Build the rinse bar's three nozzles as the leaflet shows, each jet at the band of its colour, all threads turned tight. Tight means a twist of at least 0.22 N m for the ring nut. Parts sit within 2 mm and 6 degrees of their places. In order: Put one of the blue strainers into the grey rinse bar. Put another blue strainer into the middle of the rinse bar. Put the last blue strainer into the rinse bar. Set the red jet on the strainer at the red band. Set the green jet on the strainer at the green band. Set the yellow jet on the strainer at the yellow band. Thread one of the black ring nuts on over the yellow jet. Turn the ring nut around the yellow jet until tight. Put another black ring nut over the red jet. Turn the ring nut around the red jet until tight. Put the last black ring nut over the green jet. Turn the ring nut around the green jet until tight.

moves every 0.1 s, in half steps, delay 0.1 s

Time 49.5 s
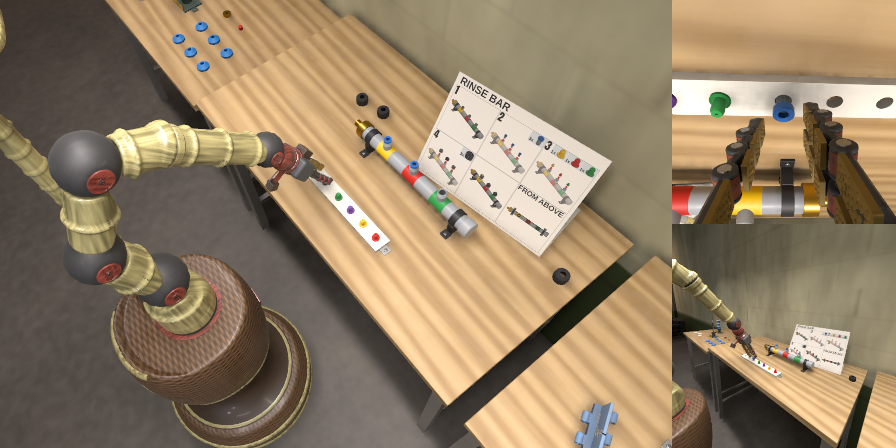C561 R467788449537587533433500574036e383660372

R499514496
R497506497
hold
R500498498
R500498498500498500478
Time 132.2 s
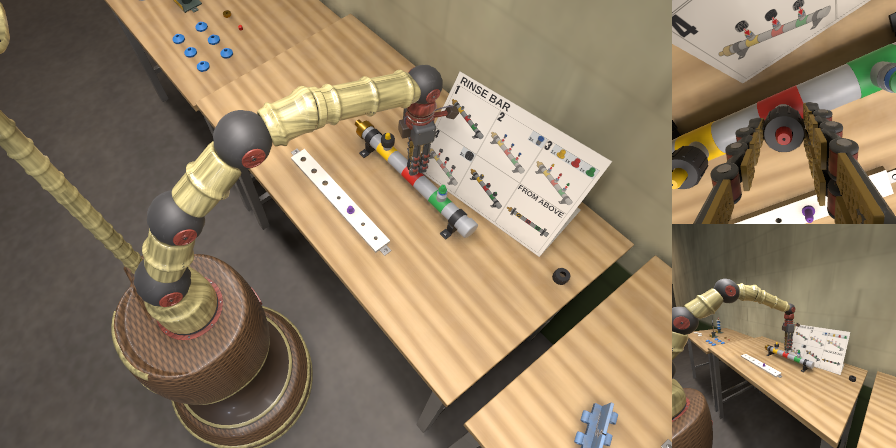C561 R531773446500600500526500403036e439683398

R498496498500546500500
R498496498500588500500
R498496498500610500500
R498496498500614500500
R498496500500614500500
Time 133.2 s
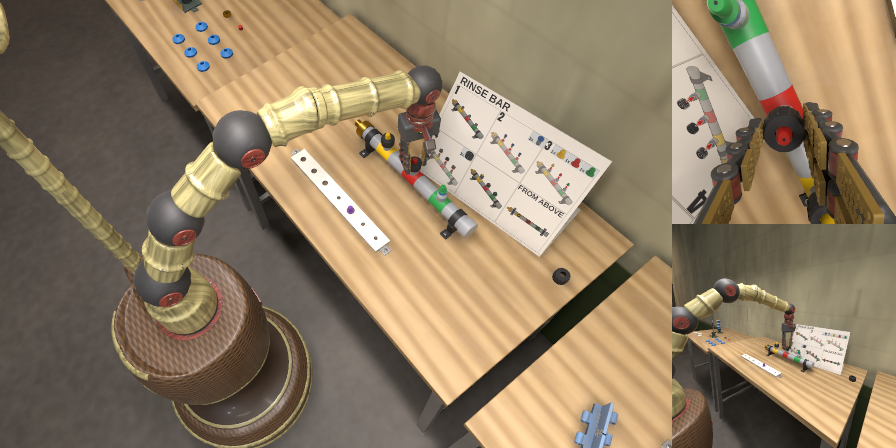C561 R531773446500600500400500495036e439683398

R500496500500614500500
R500496500500614500500
R500496500500614500500
R500496500500614500500
R500496500500614500500
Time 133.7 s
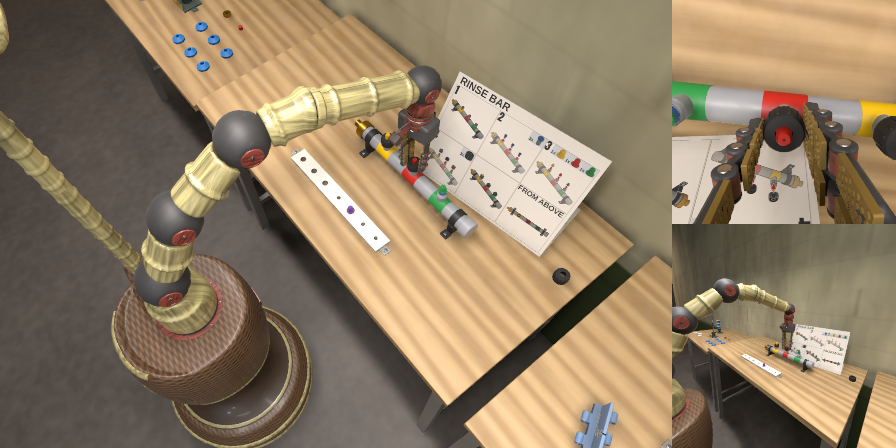C561 R531773446500600500445500584036e439683398

R500496500500614500500
R500496500500614500500
R500496498500616500500
R500496498500616500500
R500496498500614500500
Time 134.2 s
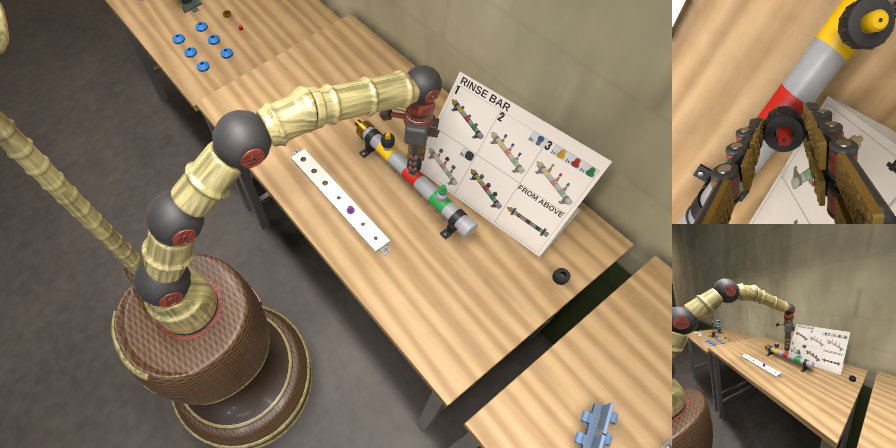C561 R531774446500600500536500593036e439683398

R500496498500614500500
R500496498500614500500
R500496498500614500500
R500496498500614500500
R500496498500614500500
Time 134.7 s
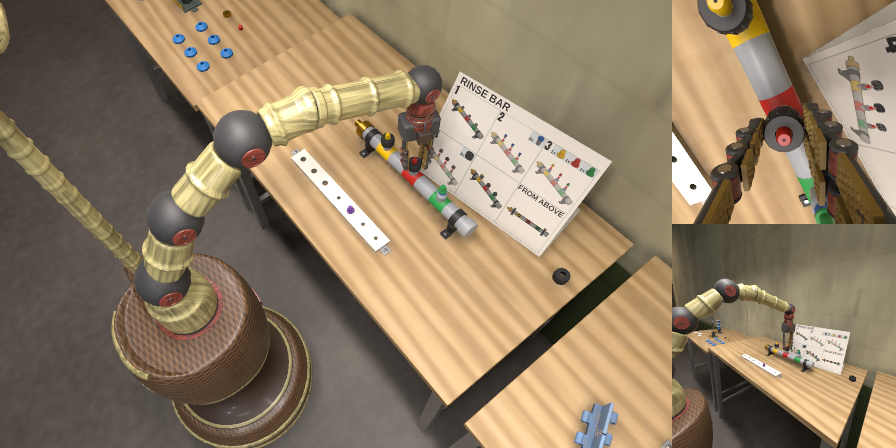C561 R531774446500600500599500516036e439683398

R500496498500614500500
R500496498500614500500
R500496498500606500514
R500496498500568498500
R498496498500526498500
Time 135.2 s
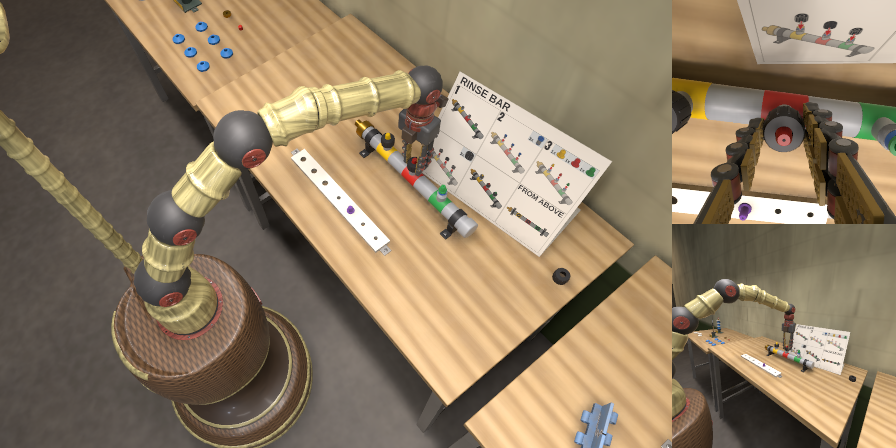C561 R531774446500600500568500427036e439683398

R498496498500504500500
hold
hold
hold
hold
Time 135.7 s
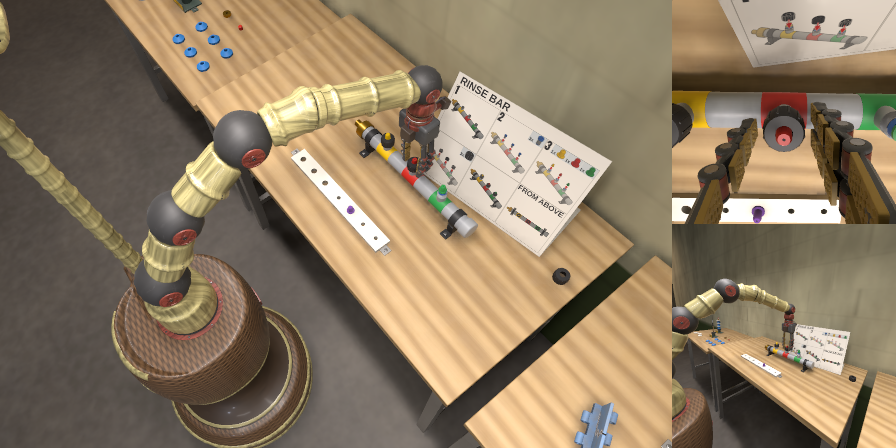C561 R531774446500600500564500423050e439683398

R500496498500492500500
R500496498500454500500
R498496498500412500500
R498496498500390500500
R498496498500386500500
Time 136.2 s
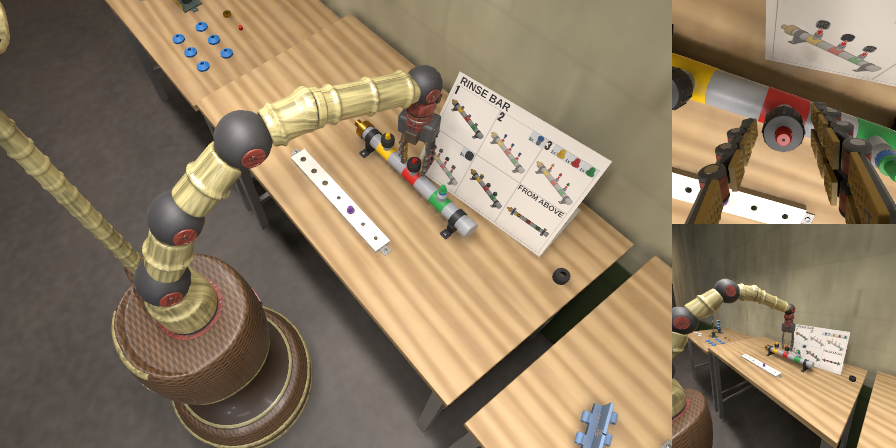C561 R531773446500600500594500467050e439683398

R498498498500386500500
R498498498502386500500
R500496498500386500500
R499496496500386500500
R498498498500386500500
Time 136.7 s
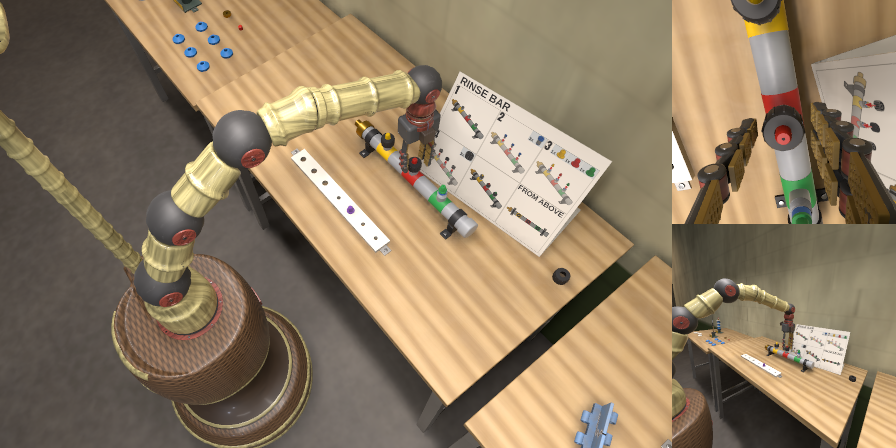C561 R531773446500600500582500557050e439683398

R498498498500386500500
R498496498500386500500
R500496498500386500500
R500496498500386500500
R500496498500386500500
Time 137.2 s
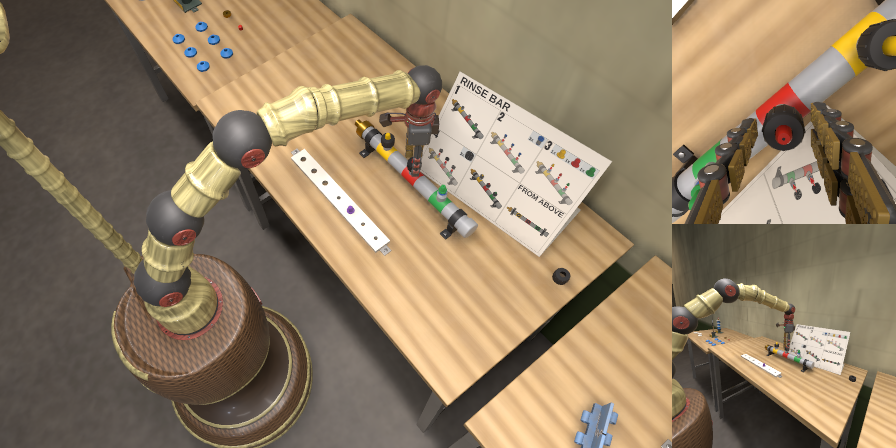C561 R531773446500600500482500598050e439683398

R498496498500386500500
R498496498500386500500
R498498498500386500500
R498498498500386500500
R500498498500386500500
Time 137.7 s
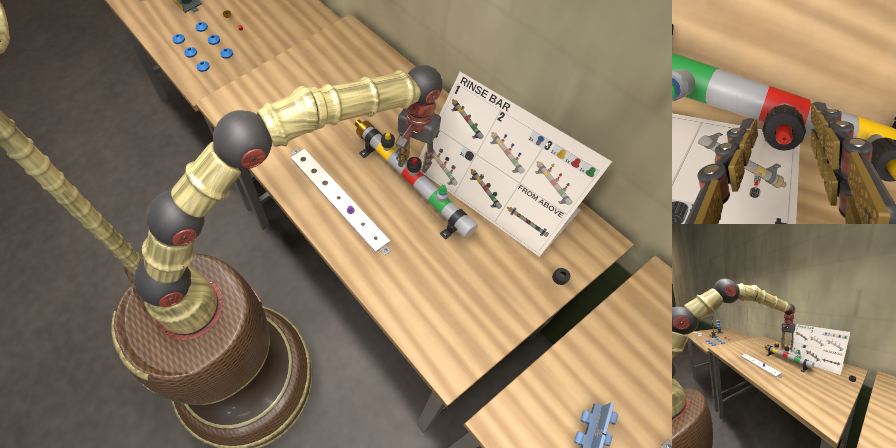C561 R531774446500600500410500543050e439683398

R500496498500386500500
R498496498500386500500
R498496498500386500500
R498496498502386500500
R498496498502386500500
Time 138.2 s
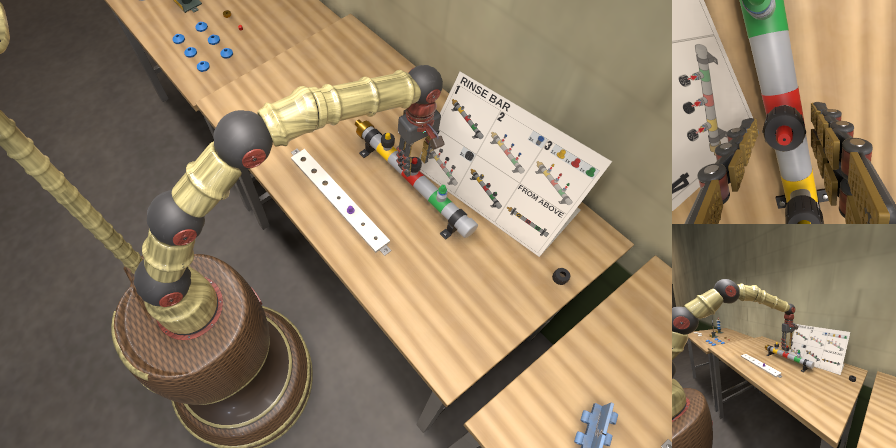C561 R531774446500600500417499444050e439683398

R498496498500386498500
R500496498500394498500
R498498498500432500500
hold
R498498498500496500500
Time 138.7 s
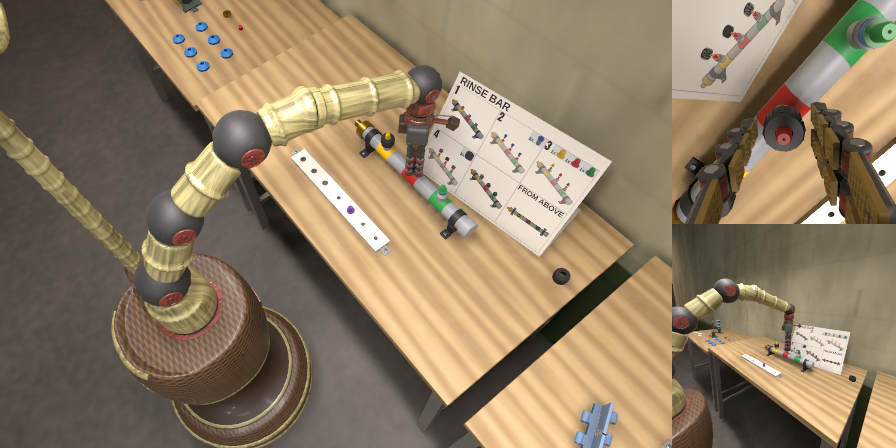C561 R531774446500600500485500401050e439683398

hold
hold
R500496498500500500475
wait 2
R498496498
hold
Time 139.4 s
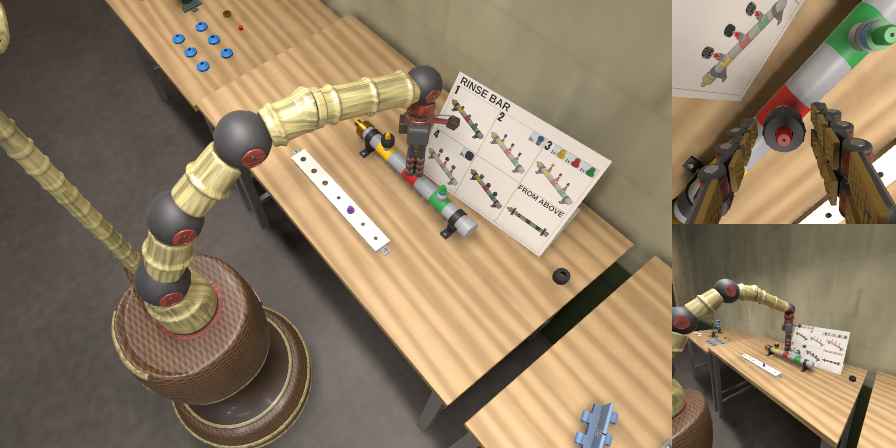C561 R531774446500600500486500401050e439683398

hold
hold
hold
hold
hold
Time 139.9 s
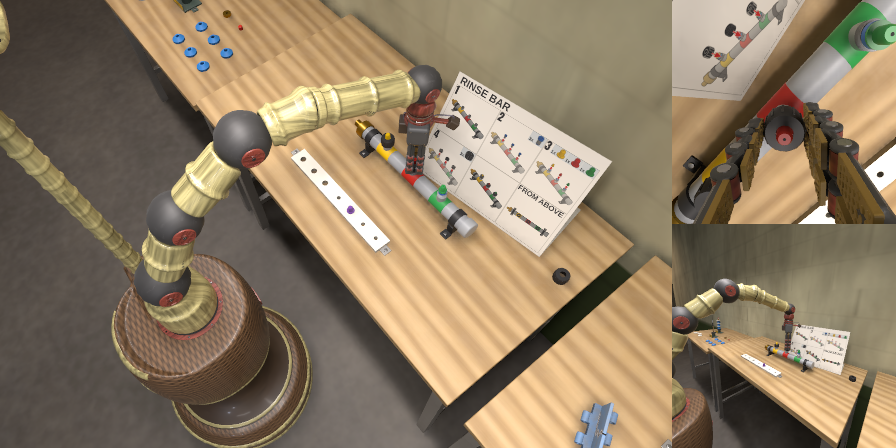C561 R531773446500600500486500401036e439683398

hold
hold
R498498498500508500500
R498498498500548500500
R498498498500590500500
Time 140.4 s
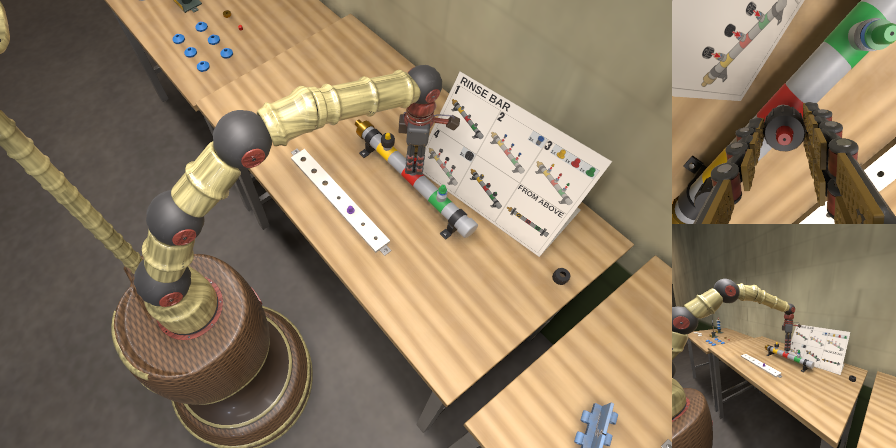C561 R531773446500600500480500402036e439683398

R498498498500610500500
R498498498500614500500
R498498498500614500500
R498498498500614500500
R498498498500614500500
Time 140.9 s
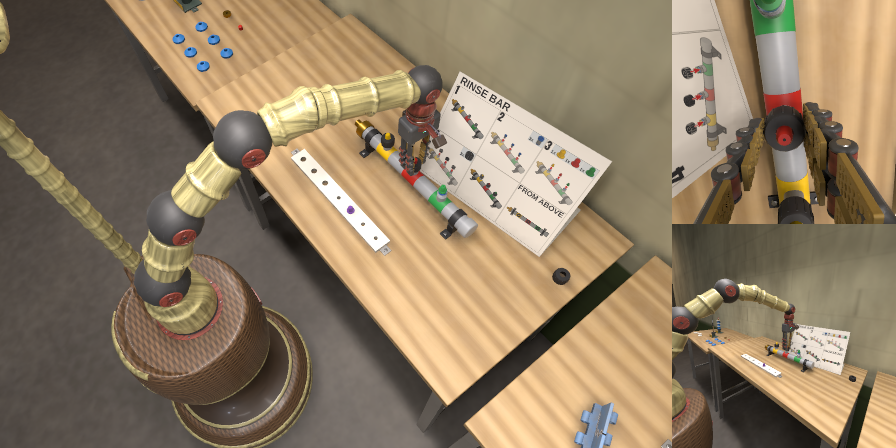C561 R531773446500600500407500464036e439683398

R498498498500614500500
R498498498500614500500
R498498500500614500500
R498498500500614498500
R498498500500614498500
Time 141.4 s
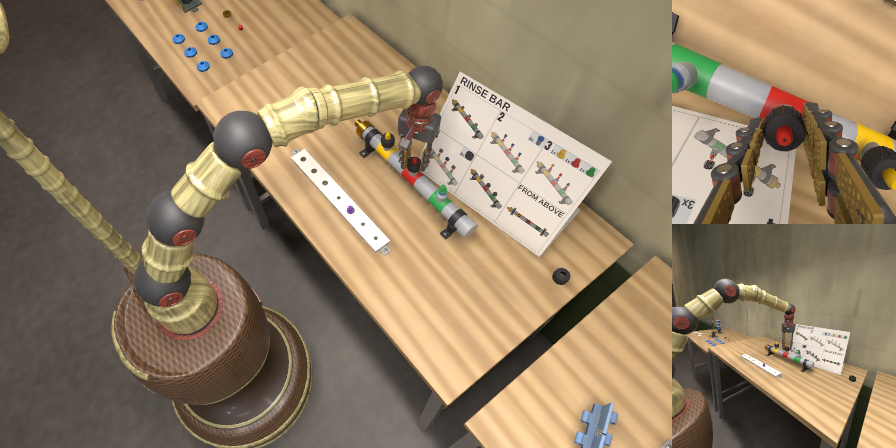C561 R531774446500600500416500554036e439683398

R500498500500614500500
R500498500500614500500
R500498500500616498500
R500498500500616498500
R500498500500614500500
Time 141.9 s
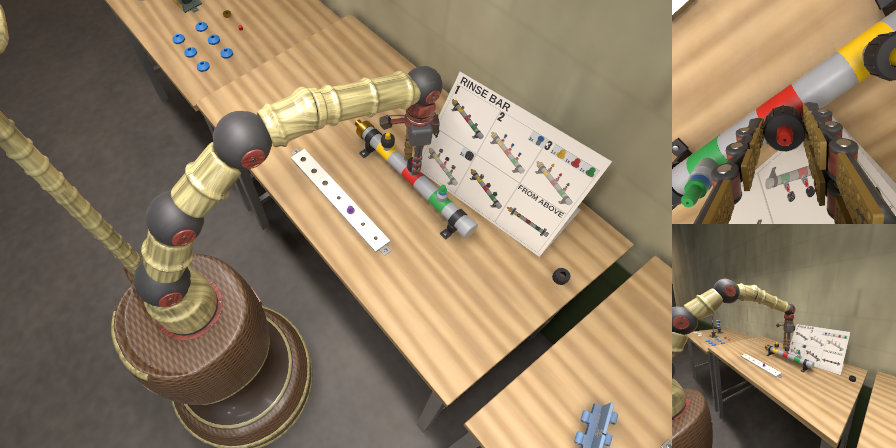C561 R531774446500600500505500600036e439683398

R500496500500614500500
R500496500500614500500
R500496498500614500500
R500496498500614500500
R500496498500614500500
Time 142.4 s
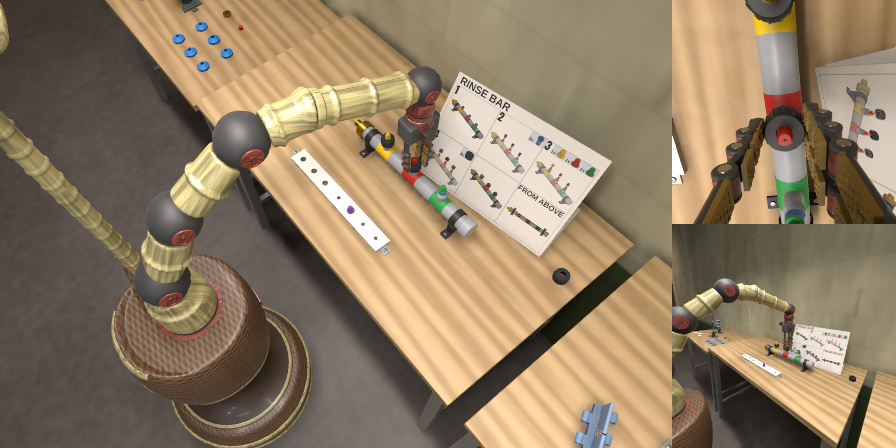C561 R531774446500600500593500536036e439683398

R500496498500614500500
R500496498500614500500
R500496498500614500500
R500496498500608500514
R500496498500568500500
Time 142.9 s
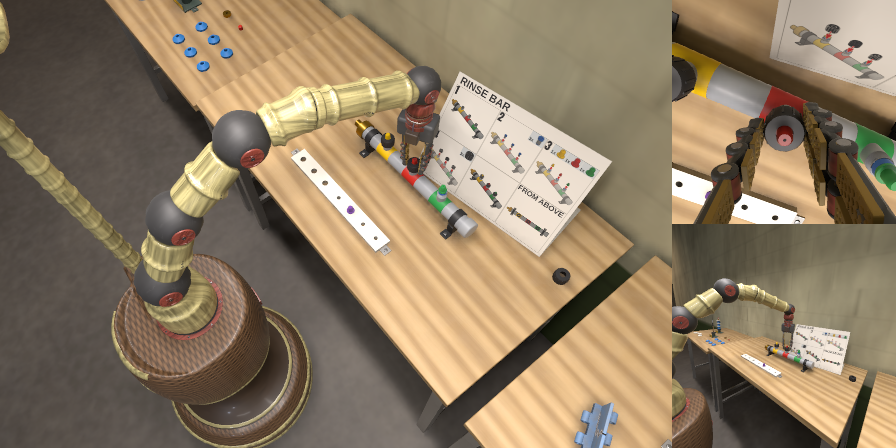C561 R531774446501600500584500446036e439683398

R500496498500526502500
hold
R500496498500500500500
hold
hold
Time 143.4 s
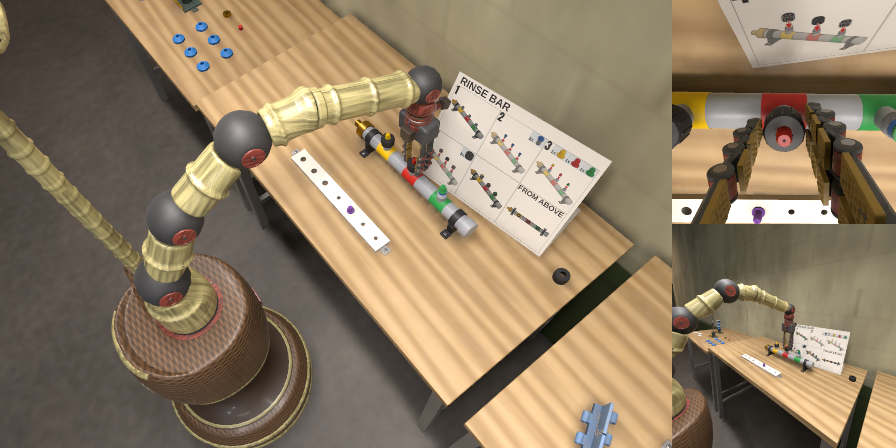C561 R531774446500600500564500423048e439683398

hold
R498498498500492500500
R498498498500454500500
R498496498500414500500
R498496498500394500500
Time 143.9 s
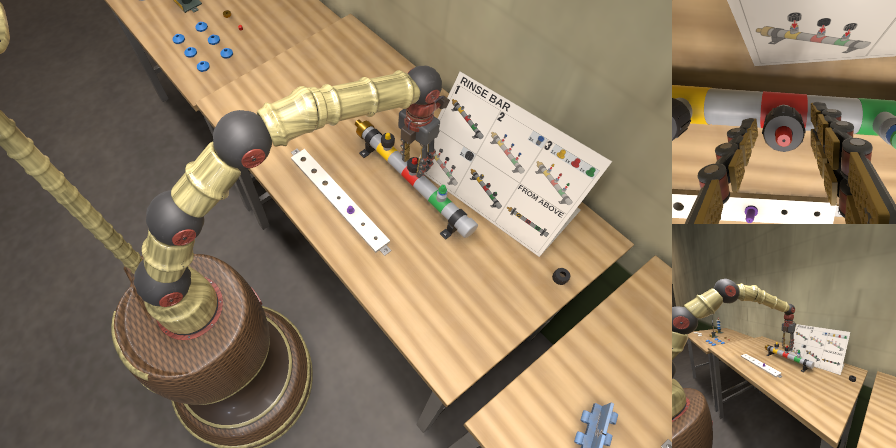C561 R531774446500600500580500439050e439683398

R500496498500390500500
R500498498500390500500
R498498498500390500500
R497496497500390500500
R498496498500388500500
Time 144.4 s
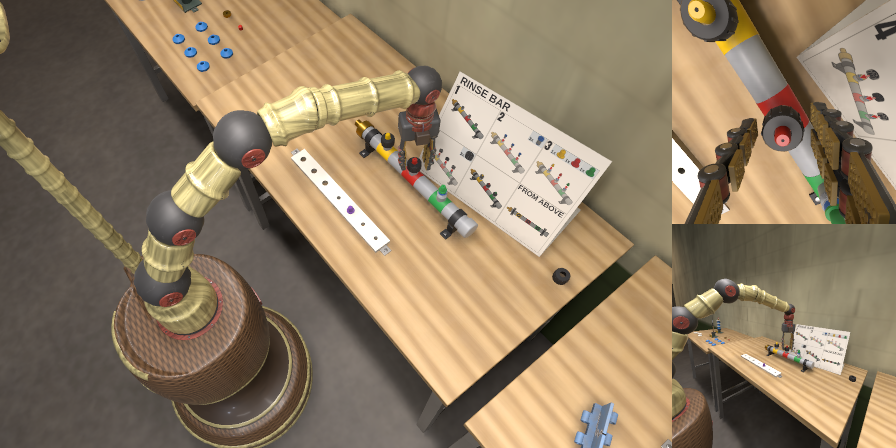C561 R531774446500600500597500525050e439683398

R500496498500388500500
R498498498500390500500
R498496498500390500500
R498496498500390500500
R500496498500390500500
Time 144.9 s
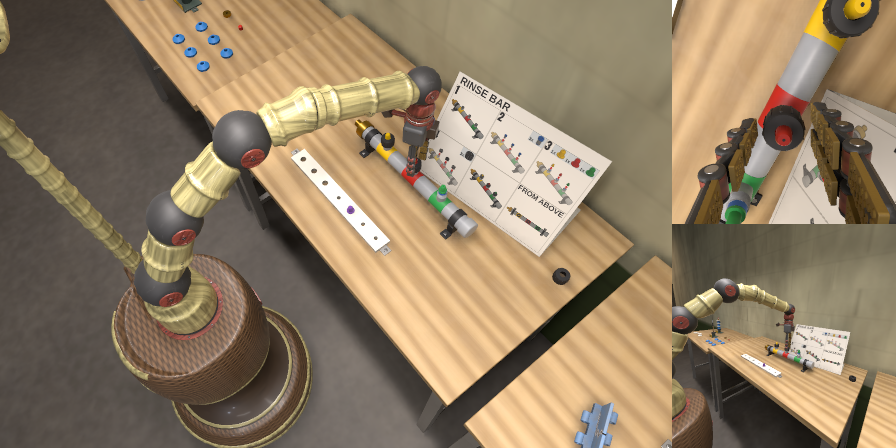C561 R531774446500600500530500595050e439683398

R500498498500390500500
R500498498500390500500
R498496498500390500500
R498496498500388500500
R498496498500388500500
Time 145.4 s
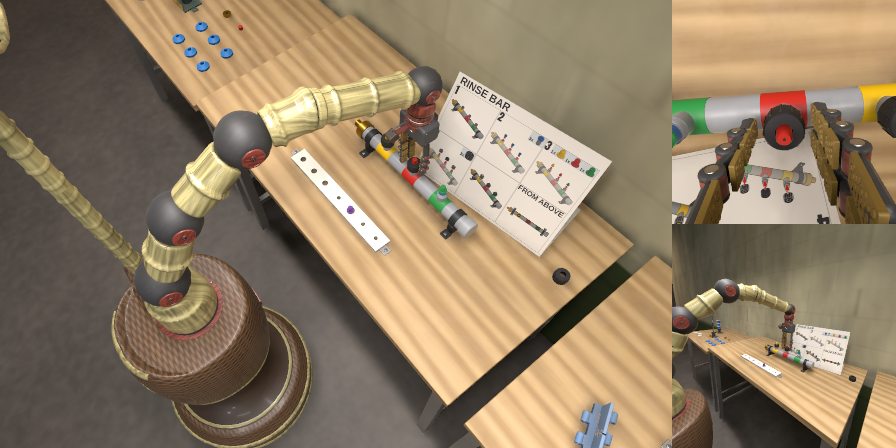C561 R531774446500600500435500576050e439683398

R500496498500390500500
R500496498500390498500
R498498498500390498500
R498496498500390500500
R498496498500390500500
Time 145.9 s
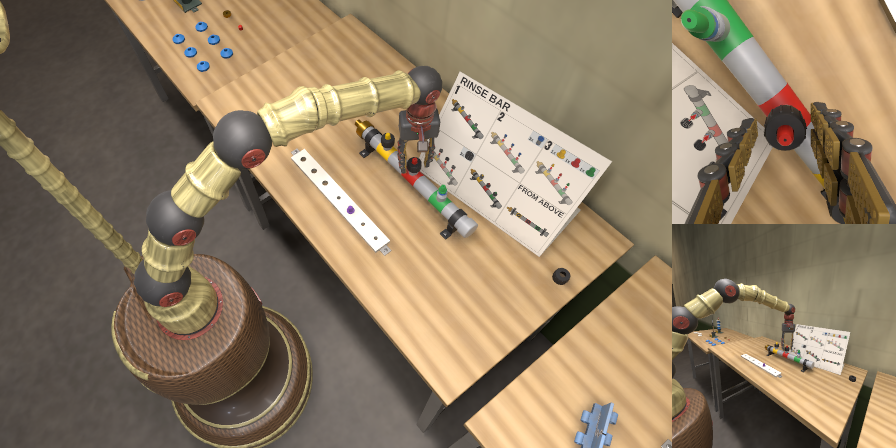C561 R531774446500600500403500475050e439683398

R500498498500390500500
R498498498500388500500
R498496498500396500500
R498496498500434500500
hold
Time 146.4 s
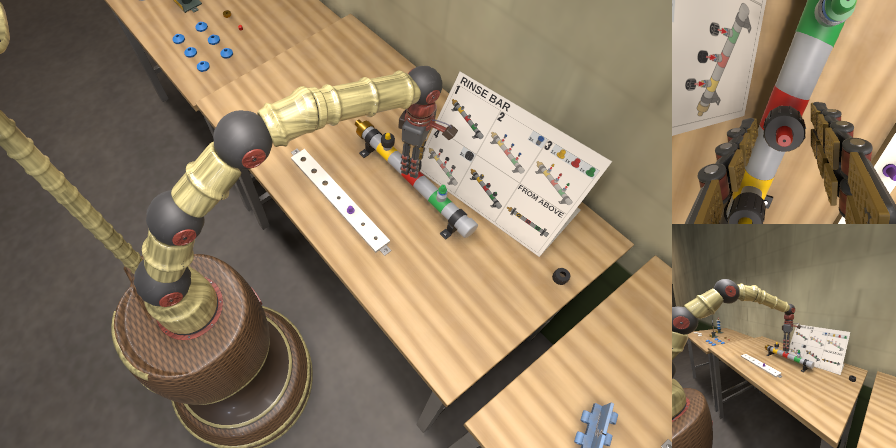C561 R531774446500600500459500409050e439683398

hold
hold
R498496498500500500475
hold
hold
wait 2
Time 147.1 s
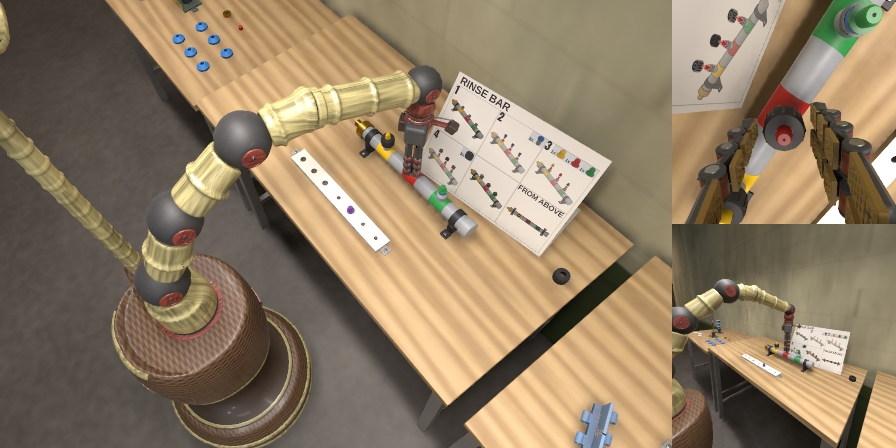C561 R531774446500600500469500405047e439683398

hold
hold
hold
hold
hold
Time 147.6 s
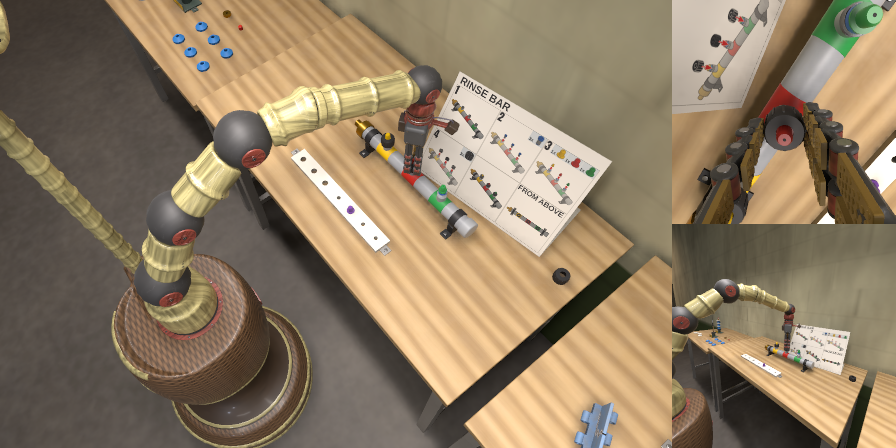C561 R531774446500600500469500405036e439683398

R500496498500524500500
R500498498500564500500
R500498498500594500500
R500498498500604500500
R498498498500606500500
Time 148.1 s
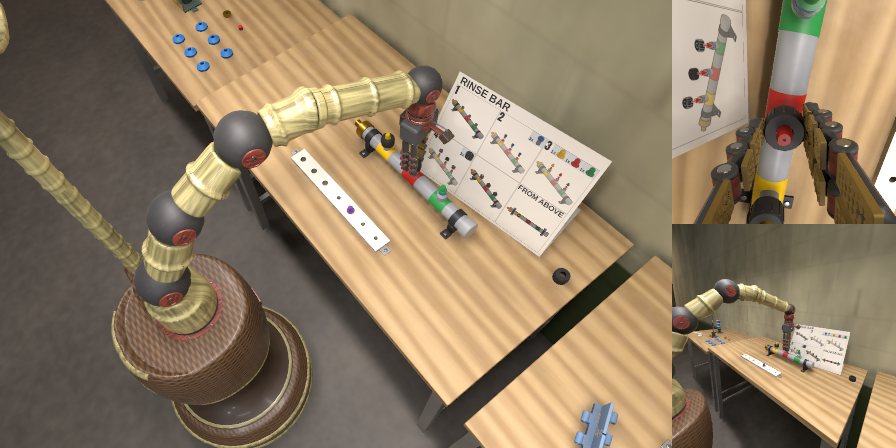C561 R531774446500600500421500438036e439683398

R498498498500606500500
R498498498500606500500
R498498498500606498500
R498498498500606498500
R498496498500604500500
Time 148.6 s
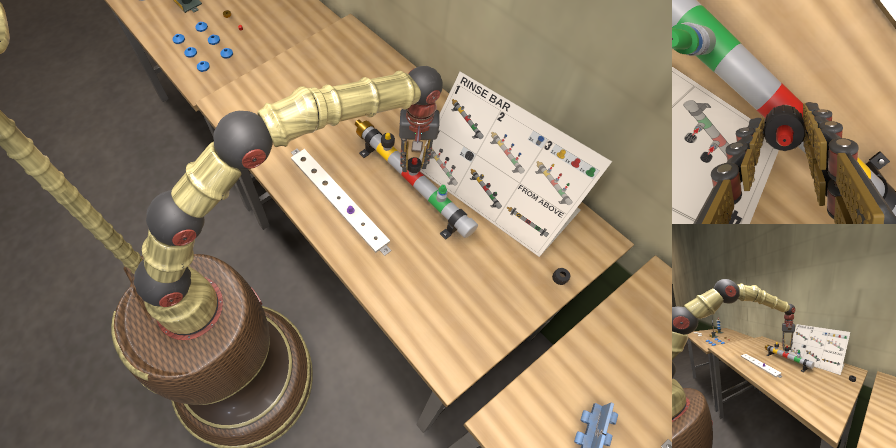C561 R531774446500600500402500521036e439683398

R498496498500604500500
R498496498500606498500
R498496498500606500500
R498496498500606500500
R498496500500606500500
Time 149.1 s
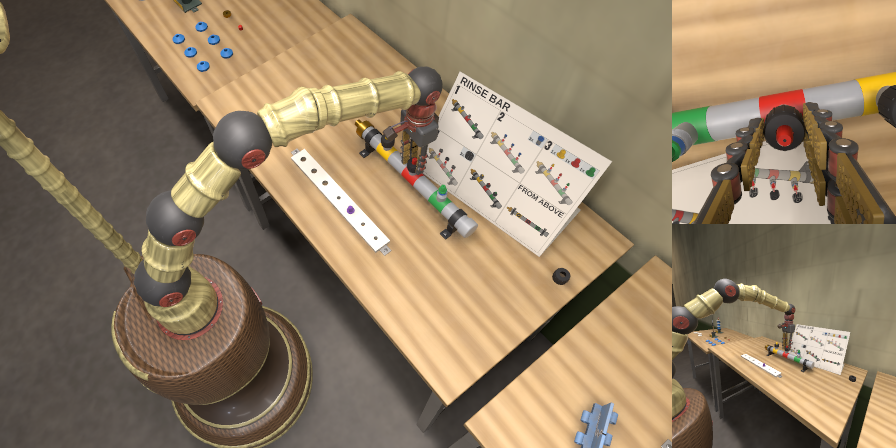C561 R531774446500600500470500595036e439683398

R498496500500606500500
R500496500500606500500
R500496500500606500500
R500496500500606500500
R500496500500606500500
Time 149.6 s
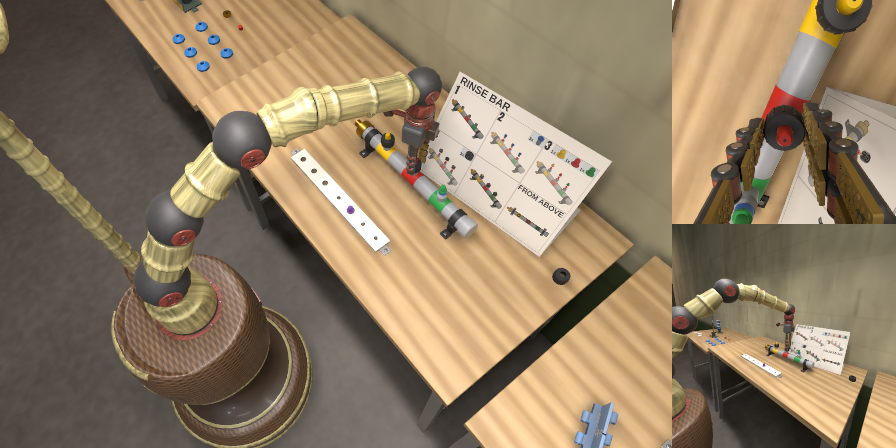C561 R531774446500600500554500584036e439683398

R500496500500606500500
R500496500500604500500
R500496498500604500500
R500496498500606500500
R500496498500606500500
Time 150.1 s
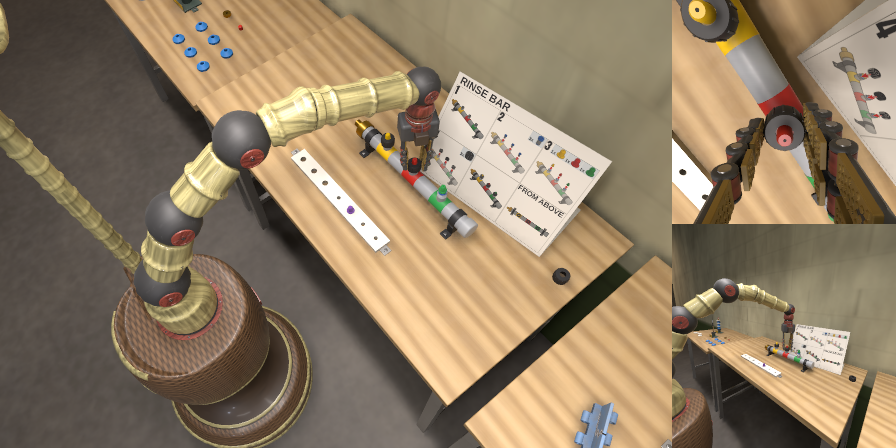C561 R531774446501600500600499494036e439683398

R500496498500606502500
R500496498500586502500
R499496496500546500500
hold
hold
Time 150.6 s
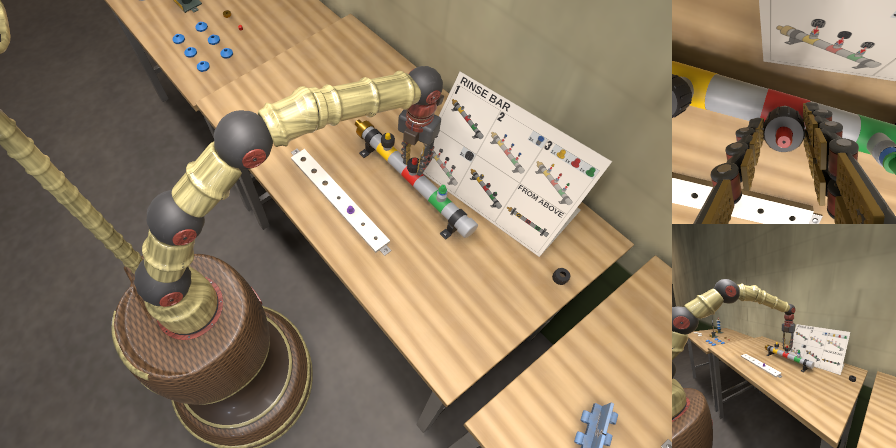C561 R531774446500600500582500443036e439683398

R497498497500504500513
hold
hold
hold
hold
R500496498500502498500
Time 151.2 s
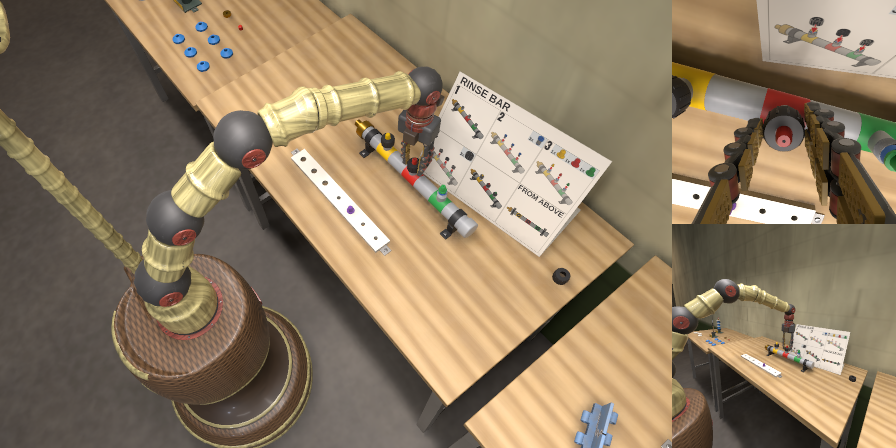C561 R531774446500600500581500442042e439683398

R500496498500494498500
R498496498500454500500
R498498498500412500500
R498498498500390500500
R498492498500394500507
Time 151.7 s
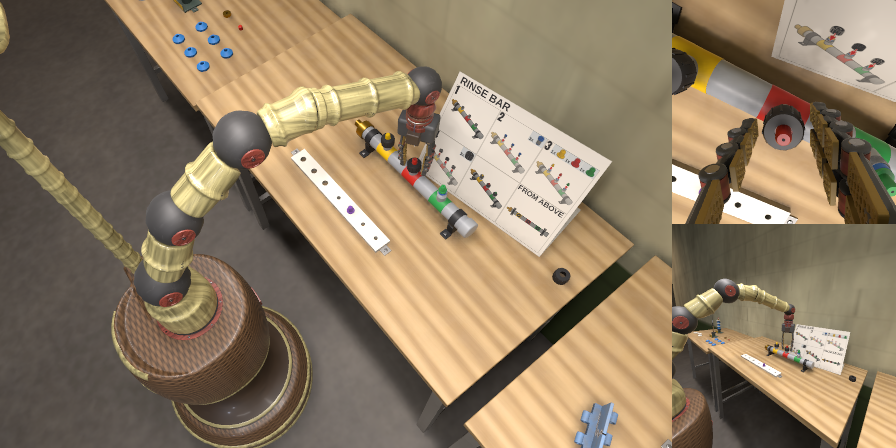C561 R531774446500600500598500480049e439683398

R498470498500432500500
R501448496500472500500
R517432482502482498500
R537434465503474493500
R560446444504468489500
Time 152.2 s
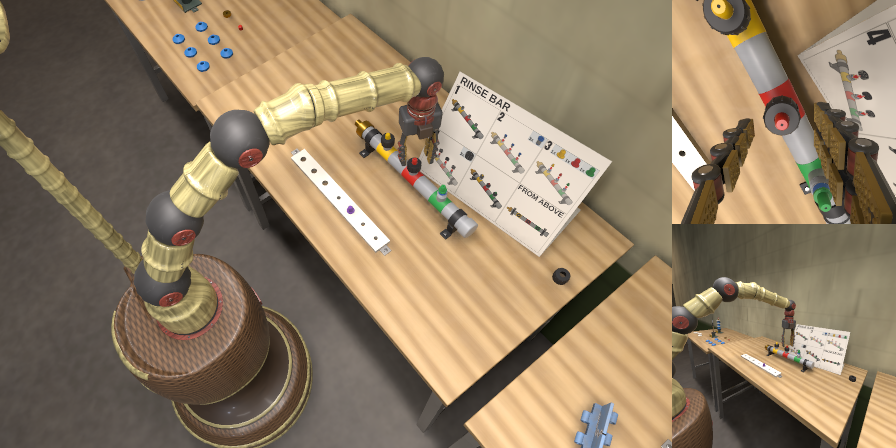C561 R532765445501600500597499525056e438682397

R573462433503468487500
R580474425503470485500
R582478425501470484500
R582484425498470482500
R582490427496470482500
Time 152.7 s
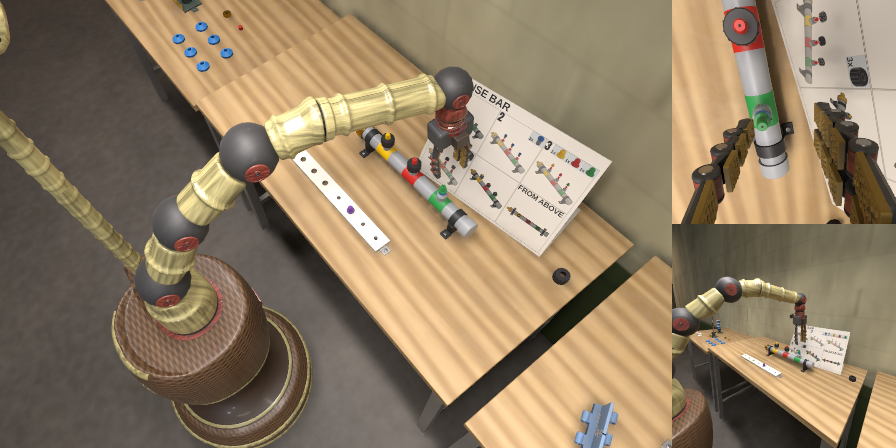C561 R551756428512599505585487551056e444683389

R582494427496470480500
R580496427494470481500
R580496425493470479500
R580496427491470479500
R580498427489470480500
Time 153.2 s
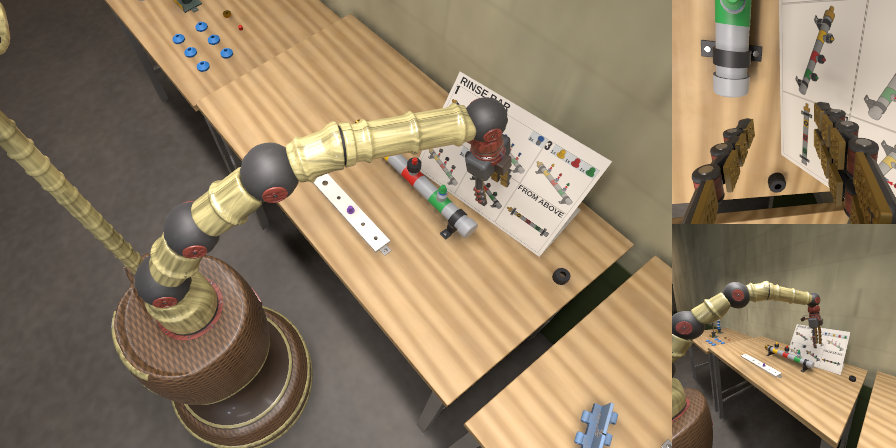C561 R574755408526596506564478573056e453688382

R583500429488470480500
R581512429486470481500
R577526430484468481500
R570546436482468481500
R563558443482470483500
